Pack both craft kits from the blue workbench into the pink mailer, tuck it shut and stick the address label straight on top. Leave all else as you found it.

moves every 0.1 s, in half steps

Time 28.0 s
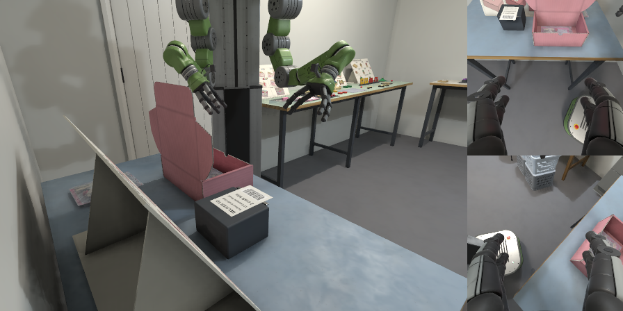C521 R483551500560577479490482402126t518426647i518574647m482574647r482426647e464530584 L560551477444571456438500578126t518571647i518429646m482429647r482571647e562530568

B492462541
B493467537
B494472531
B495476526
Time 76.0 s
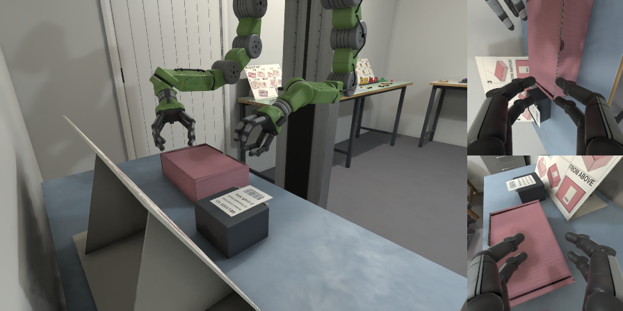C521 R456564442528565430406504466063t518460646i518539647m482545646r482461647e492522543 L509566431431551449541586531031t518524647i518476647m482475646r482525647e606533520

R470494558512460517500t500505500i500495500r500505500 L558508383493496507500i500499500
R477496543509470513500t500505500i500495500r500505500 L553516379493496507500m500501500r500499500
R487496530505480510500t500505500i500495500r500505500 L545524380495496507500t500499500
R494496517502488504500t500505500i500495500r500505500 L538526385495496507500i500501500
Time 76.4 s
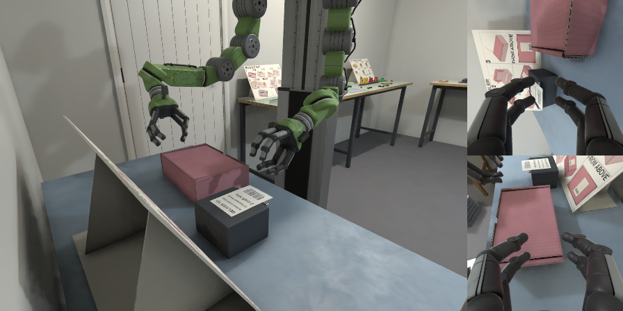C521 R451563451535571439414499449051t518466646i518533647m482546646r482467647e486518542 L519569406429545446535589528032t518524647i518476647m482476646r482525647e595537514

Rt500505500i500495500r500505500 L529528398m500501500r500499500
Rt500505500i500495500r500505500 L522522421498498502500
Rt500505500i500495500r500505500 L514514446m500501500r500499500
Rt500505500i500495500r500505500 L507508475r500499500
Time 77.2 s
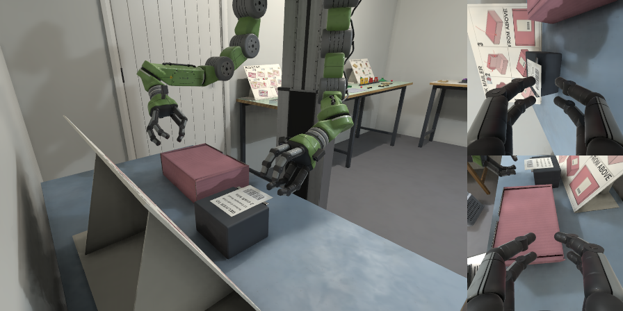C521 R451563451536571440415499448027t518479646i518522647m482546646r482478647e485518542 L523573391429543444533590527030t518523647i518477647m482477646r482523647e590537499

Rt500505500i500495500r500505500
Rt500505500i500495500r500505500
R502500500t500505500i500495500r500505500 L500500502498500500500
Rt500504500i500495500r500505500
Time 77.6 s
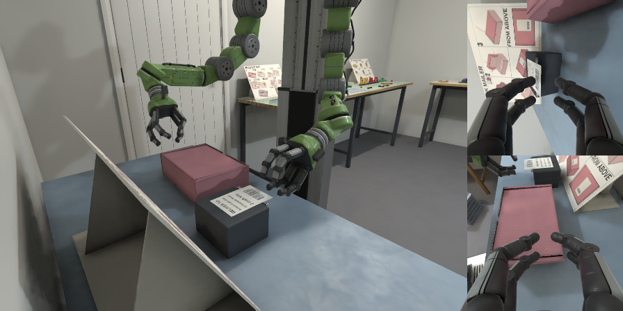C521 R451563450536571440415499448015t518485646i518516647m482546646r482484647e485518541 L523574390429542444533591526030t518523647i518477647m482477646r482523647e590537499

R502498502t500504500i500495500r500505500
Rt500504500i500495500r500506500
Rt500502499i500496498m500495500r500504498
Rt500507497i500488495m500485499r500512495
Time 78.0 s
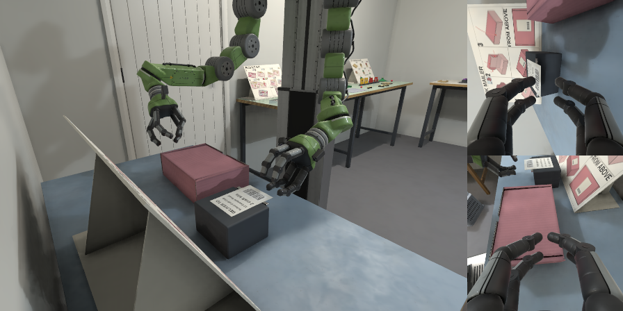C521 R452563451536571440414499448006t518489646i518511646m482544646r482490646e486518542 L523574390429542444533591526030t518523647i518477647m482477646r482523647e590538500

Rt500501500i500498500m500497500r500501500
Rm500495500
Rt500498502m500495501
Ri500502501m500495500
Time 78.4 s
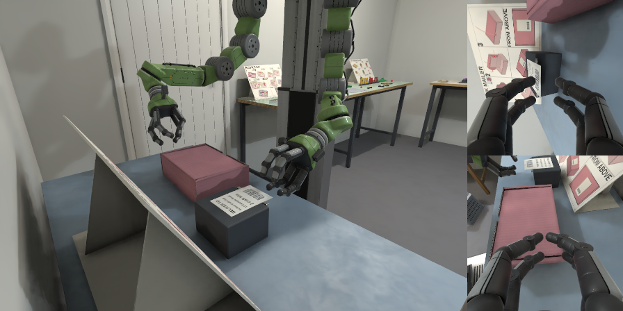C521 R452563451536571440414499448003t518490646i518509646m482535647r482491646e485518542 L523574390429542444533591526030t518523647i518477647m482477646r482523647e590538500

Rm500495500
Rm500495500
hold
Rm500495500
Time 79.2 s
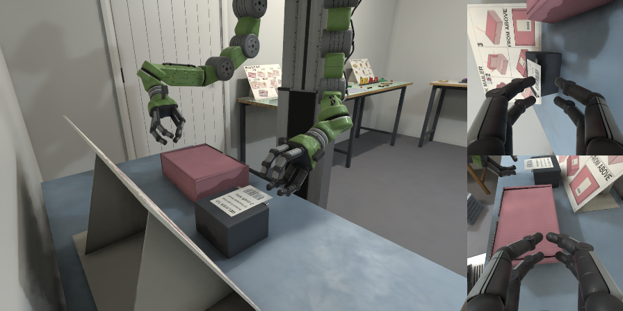C521 R452563451536571440414499448004t518490647i518510646m482524646r482490646e485518542 L523574390429542444533591526030t518523647i518477647m482477646r482523647e590538500

Rm500495500 L486502485t500490500i500509500m500509500r500490500
Rm500495500 L475506477t500498499i500503499m500502499r500497499
Rm500495500 L469504471t500494498i500509498m500508498r500492498
Rm500495500 L469502473t500496500i500503500m500502500r500497500
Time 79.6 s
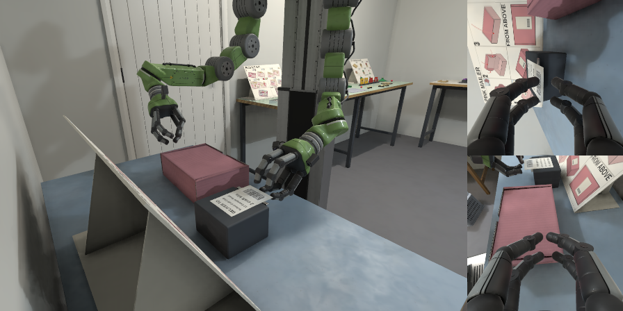C521 R452563451536571440414499448004t518490647i518510646m482519646r482490646e485518542 L518575385429542444533591526015t518516646i518484646m482483645r482516646e588537494

Rm500495500 L472498479t500496501i500503501r500497501
Rm500495500 L478500486t500498501i500502501m500502501r500498501
Rm500495500 Lm500503501
Rm500495500 L498498498t500497499i500504499m500503499r500496499
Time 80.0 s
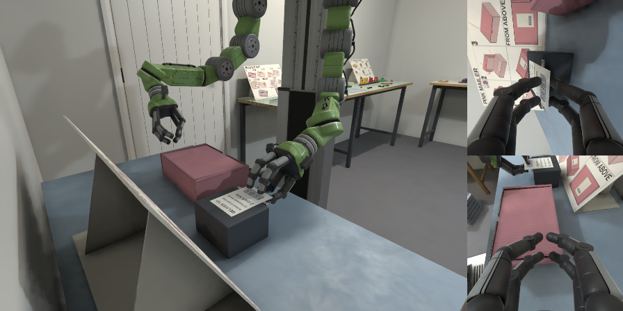C521 R452563451536571440414499448004t518490647i518510646m482513647r482490646e486518542 L514575382429542444533591526009t518513647i518487647m482486647r482513647e585536490

Lt500500499i500501500m500501500r500499500
Lt500501500m500501500
Lt500497501i500503501m500502501r500497501
Li500504500m500504500r500496500
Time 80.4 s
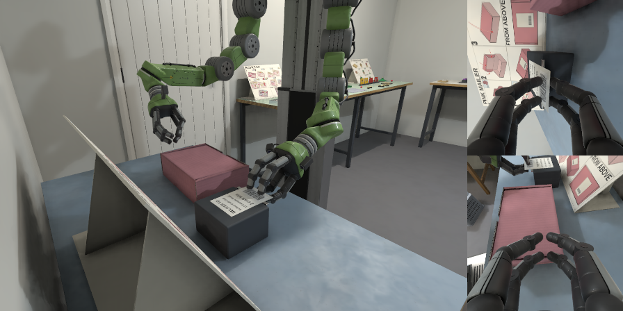C521 R452563451536571440414499448004t518490647i518510646m482510646r482490646e486518542 L514575382429542444533591526006t518511647i518489647m482487647r482511647e585536489

Lt500495500i500505500m500505500r500495500
Lt500494500i500506500m500505500r500494500
L505490506m500505500
L513470511i500500499m500505500
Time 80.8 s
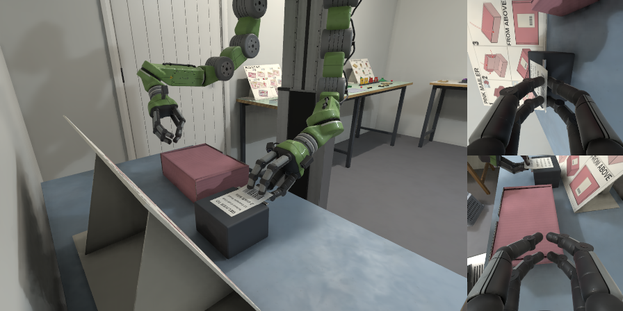C521 R452563450536571440414499448004t518490647i518510646m482510646r482490646e486518542 L514574383429542444533591526000t518507648i518492648m482492647r482507648e586536490

L520452518t500496497i500507496m500505497r500494496
L527438525500498500500t500492495i500514493m500510494r500488493
L523434530t500489494i500520490m500516491r500482490
L508436539502500498500i500518492r500484492
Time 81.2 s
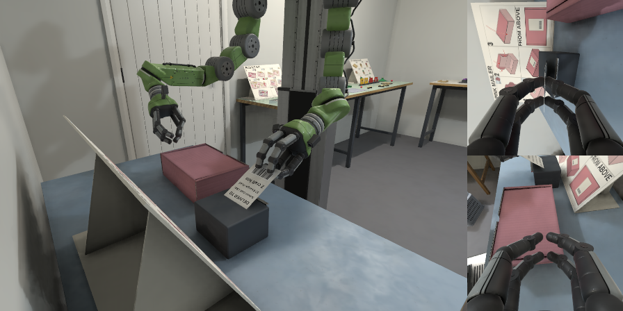C521 R452563451536571440415499448004t518490647i518510646m482510646r482490646e486518542 L519562388429543443533590527000t518505646i518493646m482493646r482505646e588536496

L486444552502502498500m500515493
L459462569504502496500i500516492
L438478581504504496500
L427486586503504494500
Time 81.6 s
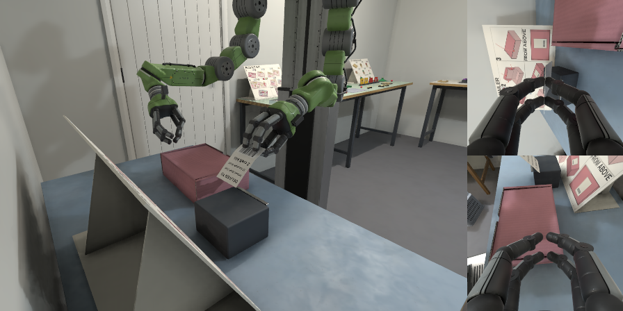C521 R451563451536571440415499448004t518490647i518510646m482510646r482490646e485518541 L510555402430547446537588529000t518505646i518494646m482493646r482505646e590535503

L427488586505504493500
L427488586506504495500
L427490586506504495500
L425490587505504493500
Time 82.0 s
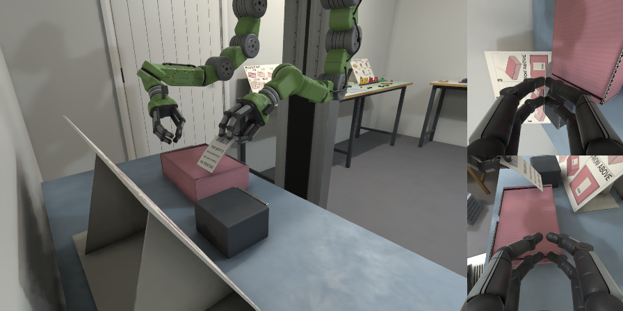C521 R452563451536571440415499448004t518490647i518510646m482510646r482490646e485518541 L494553420432552449542585531000t518505646i518494646m482493646r482505646e592534506

L425490587505504493500
L427492584506504495500
L434492578504504496500
L448494562504504496500
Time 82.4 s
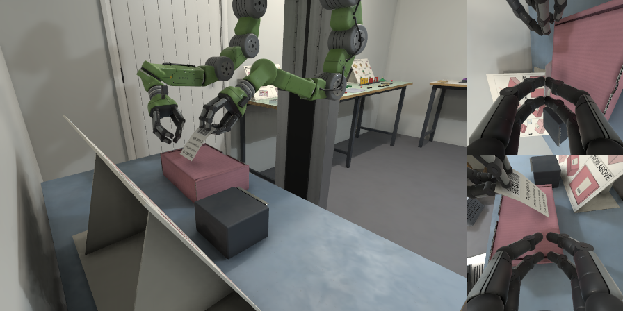C521 R451563451536571440414499448004t518490647i518510646m482510646r482490646e485518541 L480552437433556452546583532000t518505646i518494646m482493646r482505646e589533504

L464494542
L484496520
L497498506
L502498502502500500500
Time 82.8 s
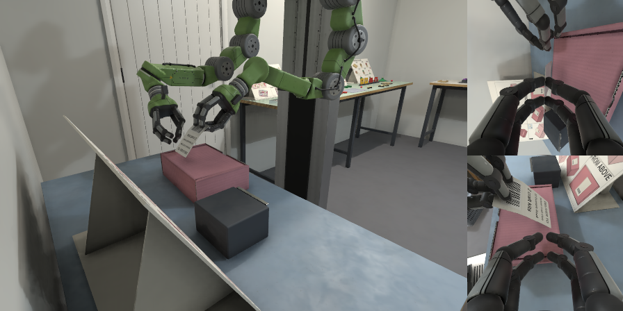C521 R451563451536571440414499448004t518490647i518510646m482510646r482490646e485518541 L476552441433557453547582533000t518505646i518494646m482493646r482505646e586533503

hold
hold
L504514502500502500500
L506528501
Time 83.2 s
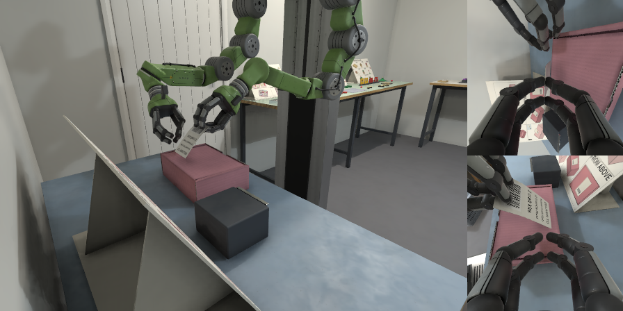C521 R451563451536571440414499448004t518490647i518510646m482510646r482490646e485518542 L476554441433558454547582533000t518505646i518494646m482493646r482505646e586533503

L509536505
R506498497 L511532507498502500500
R518498480 L513530511
R534496460500502500500 L515528510
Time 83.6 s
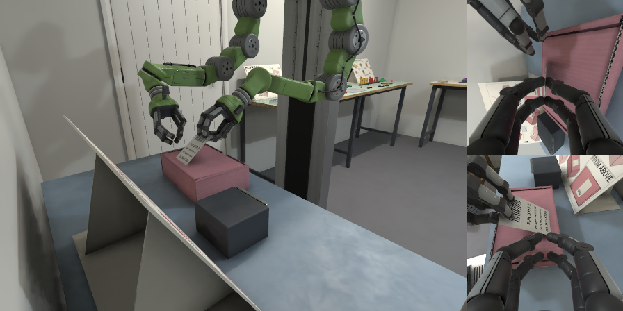C521 R454563448536571440414499448004t518490647i518510646m482510646r482490646e486518541 L478560442433558454548582532000t518505646i518494646m482493646r482505646e589534505

R552496438500504500500 L513526511500500502500
R561500429500504498500 L513524509
R552514438 L511522505
R535526456 L509522505
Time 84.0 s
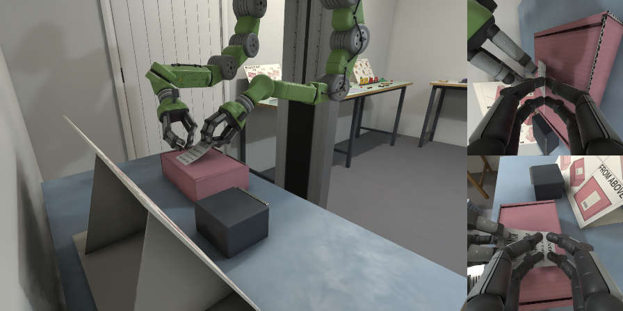C521 R464565435535571439414500450004t518490647i518510646m482510646r482490646e489516535 L480566443432557454547582532000t518505646i518494646m482493646r482505646e592535506

R519532476 L507520505
R509528491 L505518506
R502522500
R502518502
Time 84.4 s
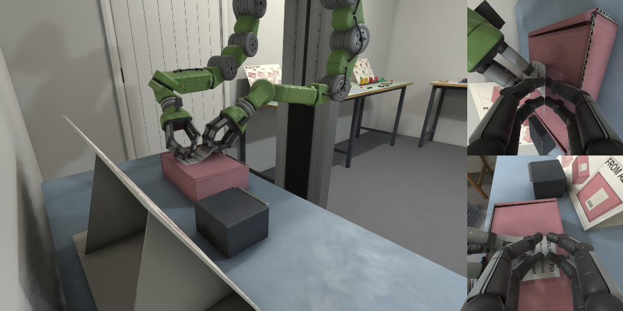C521 R466570432535571439413500450004t518490647i518510646m482509646r482490646e489517532 L481569444432557454547582532000t518505646i518494646m482494646r482505646e593535507

L502498502
R502514504
hold
Rm500502502
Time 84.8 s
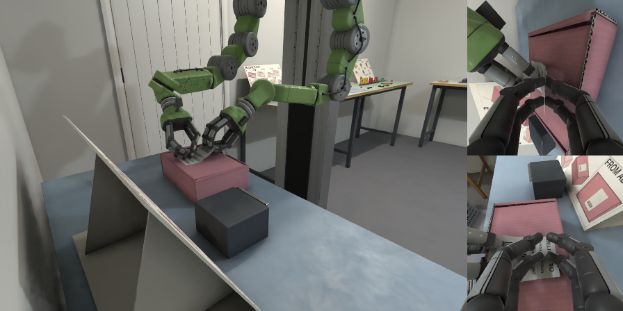C521 R466570432535571439413499450004t518490647i518510646m482509646r482490646e489517532 L481569444432557454547582532000t518505646i518494646m482494646r482505646e593535507

Lt500504499i500497500m500497500r500503500
Rm500503502r500501501
Lt500504499
Rm500504502 Lt500504499i500497500m500497500r500503500
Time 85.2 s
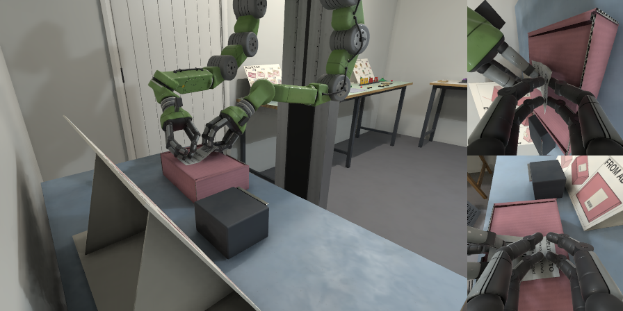C521 R465570432535571439413499450004t518490647i518510646m482508646r482489647e489517532 L481569444432557454547582532002t518510646i518491646m482491646r482508646e593535507

Lt500504499i500497500m500497500r500503500
R502514504m500504502 Lt500504499r500503500
Rm500505502 Lt501505499i500497499m500497499r500503499
hold
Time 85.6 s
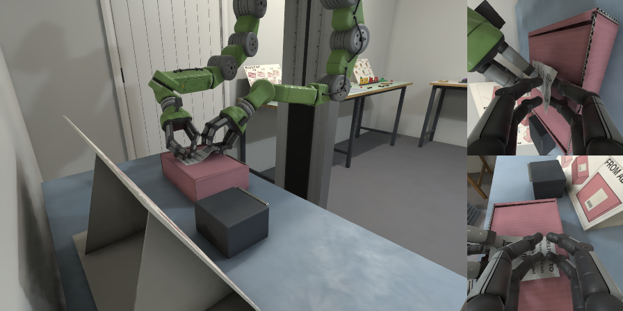C521 R465570432535571439413500450004t518490647i518510646m482508646r482490647e489517532 L481569444432557453547582532011t518516645i518489646m482488645r482512646e593535507

hold
Rm500506502
Rr500502500 Lt499501502i500494501m500495501r500506502
Lt499499502m500494501r500507502
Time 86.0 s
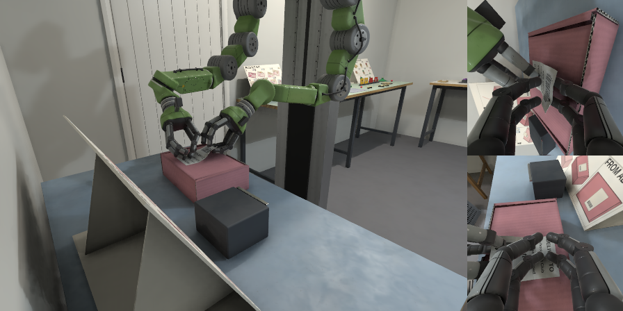C521 R465570432535571439413500450004t518490647i518510646m482509646r482490647e489517532 L481569444432557454547582532015t519518645i518487645m482486645r482514646e593535507

Rm500506503 Lt498497502i500494501r500507502
Rm500506503 Lt498497501r500506501
Rm500507503 L509498505
L515498510r500503500
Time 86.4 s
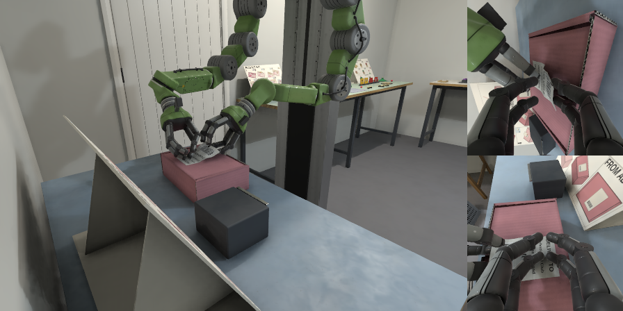C521 R465570432535571439413500450004t518490647i518510646m482508646r482491646e489516532 L482568445432557454547582532019t517516648i518481646m482481645r482521649e594535507

L524498515t501502498m500499500r500503499
L526496517t502504498r500503499
Rm500509503r500501501 L528496517t503504498
Rm500509503 L524496519t503504498r500499499
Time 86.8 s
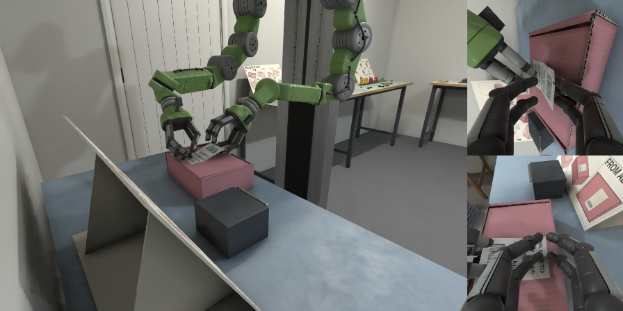C521 R466569432535571439413500450004t518490647i518510646m482510647r482489647e489517532 L485568447432557453547582532023t518520647i518481646m482481646r482523648e598535509

Rm500507502 L518498514t502501498r500497499
L509498509t501498498r500497500
Rm500504502r500503500 Lt499494499
Rr500504499 Lt497494500
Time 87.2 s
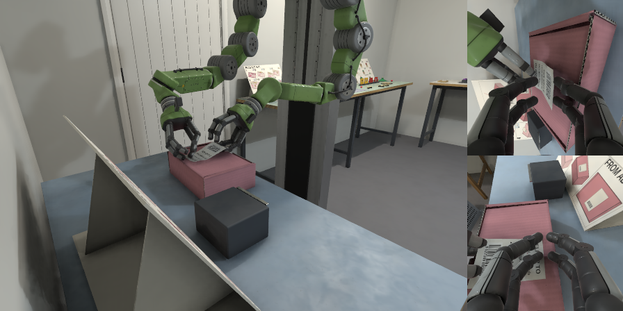C521 R466569432535571439413500450004t518490647i518510646m482512647r482489647e489516532 L487568448432557453547582532021t520518646i518481646m482481646r482521648e600534510

R500500500500500500500 L500500500500500500500t497496501r500499500
Rm500503501 Lt497497501
Rr500501499 Lt498499502
Rr500499500 Lt499502501
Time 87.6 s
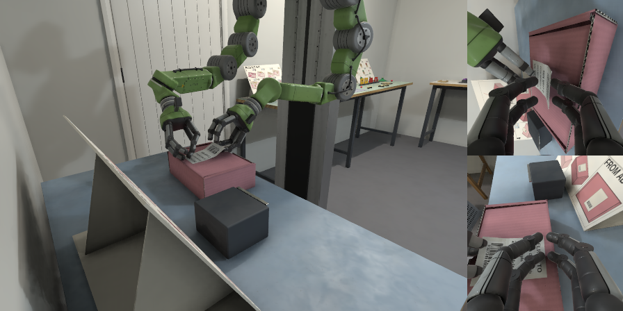C521 R465569431535571439413500450004t518490647i518510646m482511647r482492646e489516532 L487568448432557453547582532018t516515648i518481646m482481646r482520648e600534510

Rm500503501r500498500 Lt501505501
Lt503505499
Rm500502501
Rm500501501 Lt503504498
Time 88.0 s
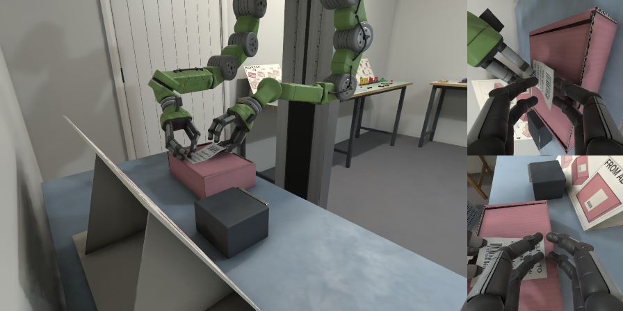C521 R466569432535571439413500450004t518490647i518510646m482512647r482490646e489516532 L487568448432557453547582532023t519520647i518481646m482481646r482520648e600534510

L503500506t502501498
Rm500501500 Lt501498498
Lt499494499
Rm500502500 L502498504t498495501
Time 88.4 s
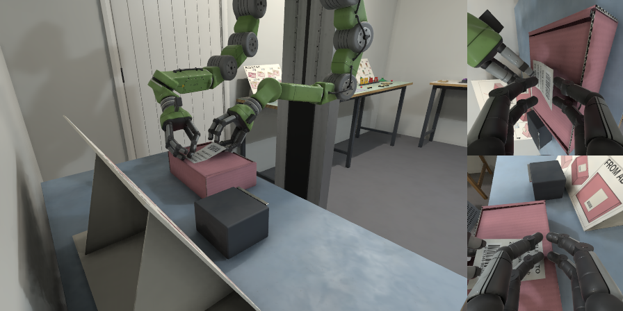C521 R465569432535571439413500450004t518490647i518510646m482511647r482490646e489516532 L487568448432557453547582532021t520518645i518481646m482481646r482520648e600534510

Rm500501501 Lt497497502
Lt497497501
Lt497499501
Lt499501501
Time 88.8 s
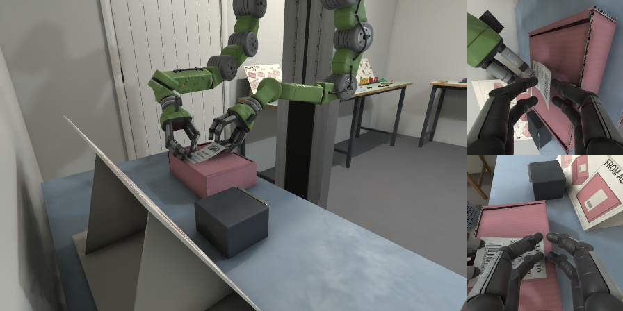C521 R465569432535571439413500450004t518490647i518510646m482511647r482490646e489516532 L487568449432557453547582532018t516515647i518481646m482481646r482520648e600534510

R502504502 Lt501504501
R502510502m500501500 Lt503506500
R502512502 Lt503504499
Rm500501500 Lt503503498
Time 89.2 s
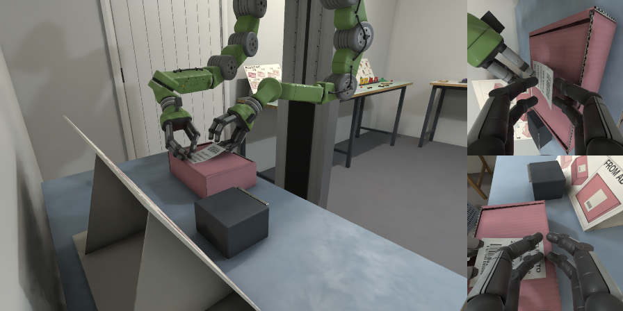C521 R465569431535570438413499450004t518490647i518510646m482510646r482490646e489516532 L487568449432557453547582532023t519521647i518481646m482481646r482520648e600534510

Lt501500499i500499500
Rr500500501 Li500498500m500499501r500501499
Lt499500500
Lm500499501
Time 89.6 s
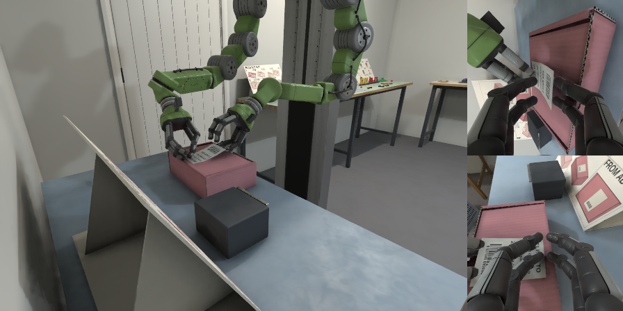C521 R465569431535570438413500450004t518490647i518510646m482510646r482490646e489516532 L487568449432557453547582532025t519521646i518479646m482480646r482521647e600534510

hold
Rm500500501r500499501 L509500505
L515500510
L513500511
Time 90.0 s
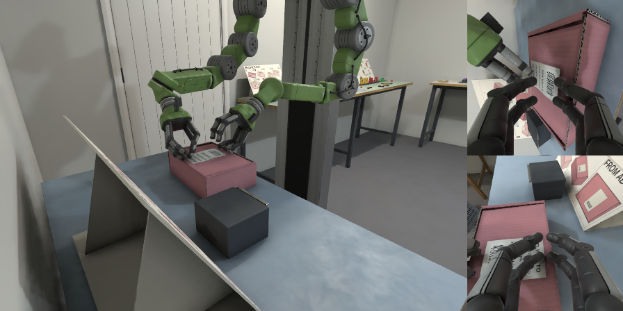C521 R465569431535570438413500450004t518490647i518510646m482510647r482490646e489516532 L489568450432557453547582532026t519521646i518479646m482479647r482521647e602534511

hold
L502500502
Rm500501501
R502508504 L500496500t500502500i500498500m500498500r500502500
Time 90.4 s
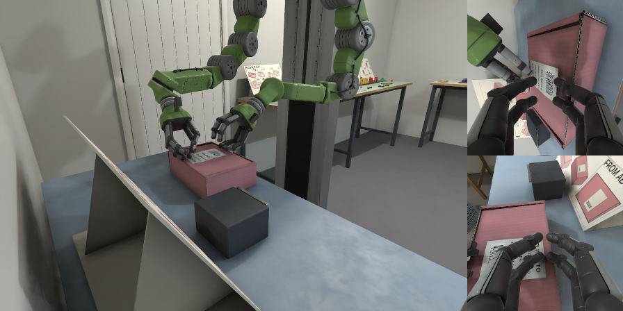C521 R465569431535571438413500450004t518490647i518510646m482510647r482490646e489516532 L490568450432557453547582532026t519521646i518479646m482479647r482521647e603534511

R503492508 L500476498
R502472516 L496456496502500498500
R492468541500498500500 L478460484509498489500
R482480570m500500499 L457476471516496478500
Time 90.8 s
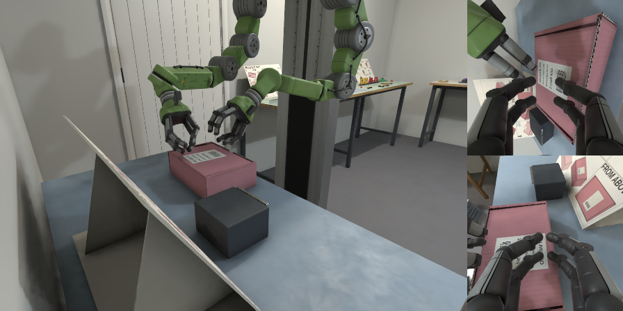C521 R464565437535571439414500450004t518490647i518510646m482511647r482489647e490517535 L487562447435562455550579536030t519523646i518477646m482477647r482523647e599533509

R477498583500496498500 L441492458519496472500
R474506579500496498500 L432502453519496472500
R483516550 L428512448514498480500
R494526523 L428520448
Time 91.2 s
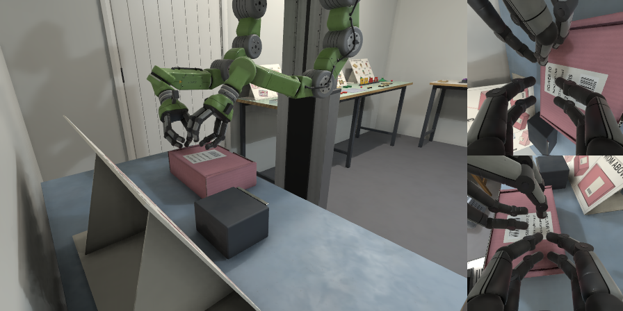C521 R460567450537571439414500448004t518490647i518510646m482510646r482489647e491520544 L472563438448576462561565545030t519523646i518477646m482477647r482523647e575530498

R501526506 L445530458502500498500
R502520502 L467534471
R504512502 L484532486500500500500
Rm500500501r500501500 L493528495
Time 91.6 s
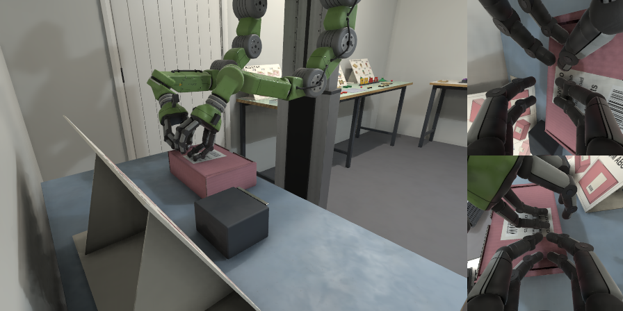C521 R460570450537570439414500448004t518490647i518510646m482510646r482489647e490521544 L465569432448577462562564546028t519522646i518477646m482477647r482522646e566528492

Rr500501500 L504520504
R502512502 L515516512
L524512517t500505502r500505501
Rr500502499 L528510519t500507503r500507502
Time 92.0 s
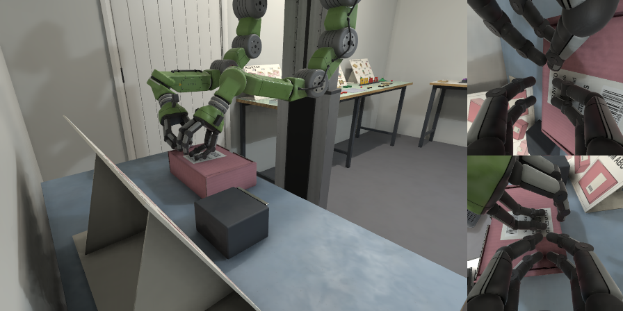C521 R460570450537570439414500448004t518490647i518510646m482509646r482489647e490521544 L468570434448576462561565545025t519518645i518477646m482477647r482518645e568529494

L528510519t500508503r500508502
L528510519t500508503r500508502
Rm500501501r500502499 L528512521t500509503r500509502
L528512521t500510503r500509502
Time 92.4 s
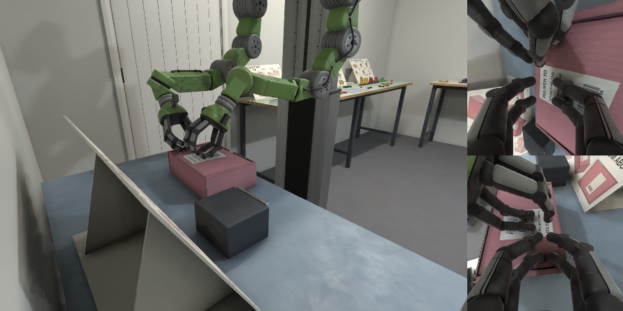C521 R459570450536570439414499448004t518490647i518510646m482508646r482491646e490521543 L472570438448576462561565545025t519519646i518477646m482477647r482519646e573531496

Rm500502501r500501500 L528512519t500511503r500510503
Rm500503501r500500501 L530512519t500512503
Rr500499501 L530512519r500510502
Rm500503502 L530514521t500512502r500510502
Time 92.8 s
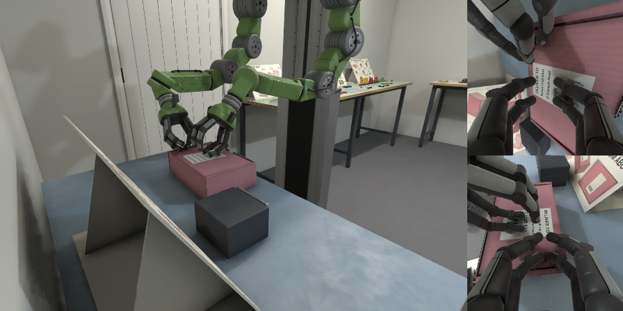C521 R460570450537570439414499448004t518490647i518510646m482509646r482491646e490521543 L477570441447576462561565545027t519521646i518477646m482477647r482521646e578532499

L528514521r500510502
R504512504m500503502 L528514521t500512502r500510502
Rr500498501 L530514521t500512502r500510502
L528514519r500510502
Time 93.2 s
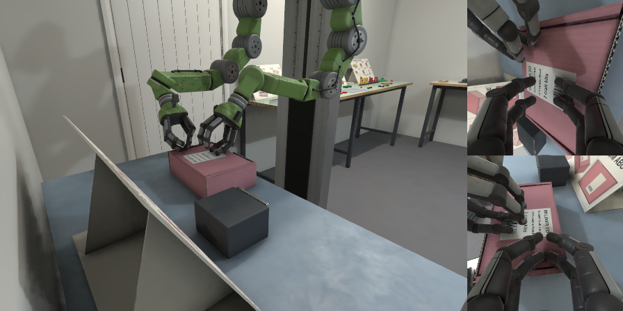C521 R460570450536570439414499448004t518490647i518510646m482509646r482491646e490521543 L482570445447576462561565545029t518522646i518477646m482477647r482523647e583532502

Rm500504502 L522514514t500512502
Rr500497501
hold
hold
R504484504t500495500i500505500m500510502r500492501 L508490503t500518502i500495500m500494500r500516501
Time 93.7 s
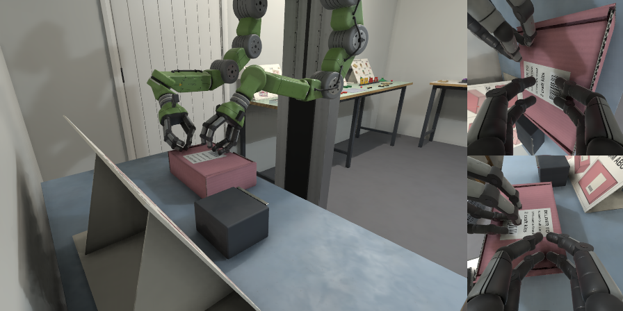C521 R460570450536570439414499448004t518490647i518510646m482509646r482491646e490521543 L483570445448576462561565545029t518523646i518477646m482477647r482523647e585532503

R503456510t500490500i500511500m500518502r500484501 L512466501t499525501i500489500m500489500r500523500
R493428531t500485500i500516500m500520500r500483500 L534444494t499528499i500486500m500486500r500526498
R484422560t500483500i500518500m500516499r500483499 L561436489t500511499i500489500m500489500r500508499
R482424578t500482500i500519500m500514499r500484499 L581438489t501495500r500497500
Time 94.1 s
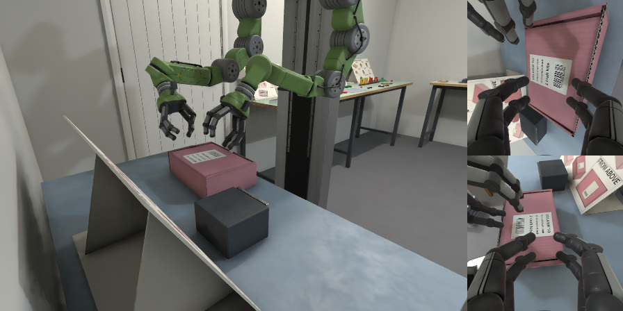C521 R458558456536571439414500449033t518475647i518524647m482529647r482474647e492520547 L489561444448577462562564546069t518550646i518465647m482465647r482547646e588531504

R483430580t500487500i500514500m500510499r500488500 L589444486t501488500r500491500
R485446564 L587448482
R487464546r500497500 L580454481
R492484523m500501500 L565464485e518496520
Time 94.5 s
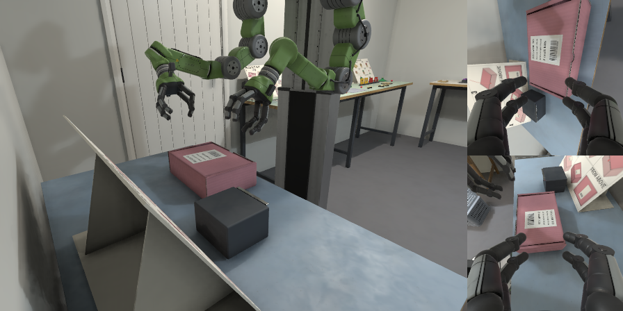C521 R455547470536571439414500449059t518462647i518537647m482538647r482462647e492517553 L507550441448576462562565545060t519539647i518462646m482462647r482539646e596529510

R497494508 L545476489e509498513
L526486495e505500506
hold
R502500502
